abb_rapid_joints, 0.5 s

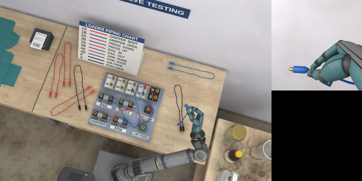R joints 52 17 -11 48 117 82 45, 396 -210 661, 25 81 53, 95 -30 0, 0, tips 14 34 104, 14 47 105, 5 37 55. Torso joints 495. Base. Camera 31 -60 1957, 28 7 -96, 29 -96 2
MoveAbsJ [52.4,17.4,-11.1,47.7,117.4,81.6,44.6], vmax, fine, tool0;
g_MoveTo 0.0;
Set_thumb [13.5,34.3,104.1];
Set_index [13.8,47.4,104.9];
Set_middle [5.3,37.1,55.0];
Set_torso [495.3];
Set_base [0.0,0.0,0.0];

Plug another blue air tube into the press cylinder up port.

MoveAbsJ [52.5,14.2,-10.7,64.0,116.2,91.7,31.9], vmax, fine, tool0;
Set_thumb [13.3,42.2,101.1];
Set_index [14.5,39.4,102.0];
Set_middle [5.3,38.1,53.0];
Set_base [0.1,-0.1,0.0];
